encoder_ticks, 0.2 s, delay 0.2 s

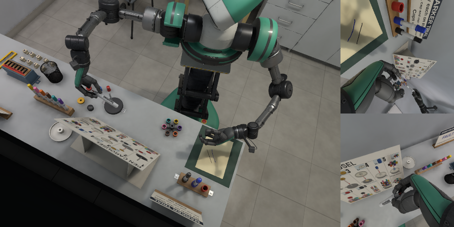R joints 104 99 -78 103 95 -87 79, 421 -471 279, 11 62 -77, 42 -73 -53, 10, tips 15 34 124, 24 60 125, 6 59 125, -10 43 56, -22 41 51. L joints 28 42 -31 107 110 -47 97, 486 23 194, 2 -92 39, -36 35 86, 32, tips 15 -23 124, 24 -70 125, 6 -70 125, -10 -41 66, -21 -39 60. Torso joints 236. Base. Camera 848 -139 1072, -44 -1 -90, -16 98 7
3231,3179,1160,3225,3129,1053,2942,10,15,34,124,24,60,125,6,59,125,-10,43,56,-22,41,51,2363,2527,1691,3262,3296,1519,3148,32,15,-23,124,24,-70,125,6,-70,125,-10,-41,66,-21,-39,60,236,0,0,2048

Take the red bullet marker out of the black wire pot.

3201,3133,1155,3313,3191,1153,3028,0,15,45,121,23,54,123,6,55,123,-10,44,56,-21,41,51,2390,2504,1659,3264,3257,1540,3186,32,14,-23,124,24,-71,125,6,-69,125,-10,-41,65,-21,-39,59,236,0,0,2048
